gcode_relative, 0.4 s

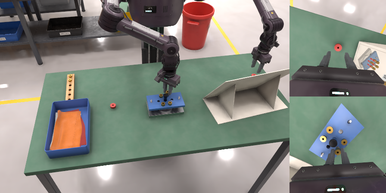R 410 51 965, 0 0 -100, -63 -78 0, 19. L 206 606 935, 0 0 -100, 96 28 0, 46. Base. Camera 1329 -88 1872, -70 1 -72, 3 100 -1

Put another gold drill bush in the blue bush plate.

T1 G91 G1 X0.2 Y0.0 Z-7.8 A0.0 B0.0 C0.0 S0.0
